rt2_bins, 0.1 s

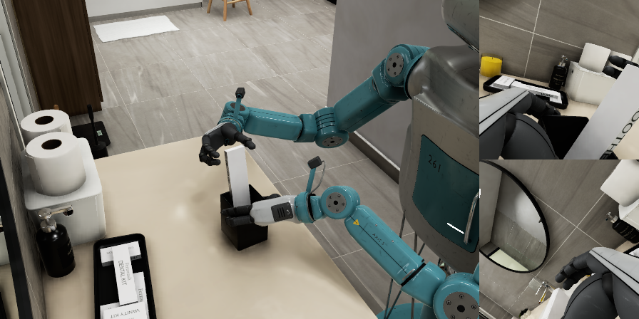R 534 -253 206, -11 98 14, 99 12 -2, 72, tips 15 3 125, 22 90 125, 4 90 126. L 528 -187 94, 17 -84 -52, -98 -18 -3, 84, tips 16 2 125, 21 -101 126, 4 -93 126. Camera 866 615 812, -31 -77 -56, -92 38 -1

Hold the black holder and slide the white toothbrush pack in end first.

0 128 128 128 128 128 128 63 128 128 128 128 128 128 128 128 128 128 128 128 128 128 128 0 128 133 126 128 122 125 128 122 127
